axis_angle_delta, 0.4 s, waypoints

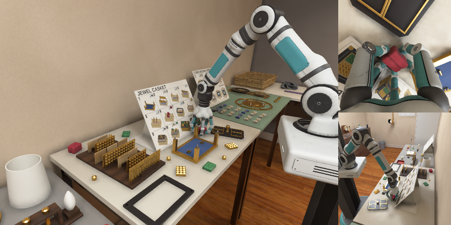R 518 -235 17, 0 0 -100, 29 96 0, 48, tips 0 -33 147, 28 -9 146, 19 26 147, -19 25 146, -21 -7 144. Base. Camera 290 831 518, 35 -87 -35, -92 -38 5

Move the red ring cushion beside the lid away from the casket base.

position: -0.1 0.0 0.0; rotation: 0.01 0.11 0.99 0.5; gripper: 5.2; thumb: 0.0 -0.3 0.0; index: 0.2 0.0 0.0; middle: 0.1 0.2 0.0; ring: -0.1 0.1 0.0; little: -0.2 -0.1 0.0
base: 0.0 0.0 0.0
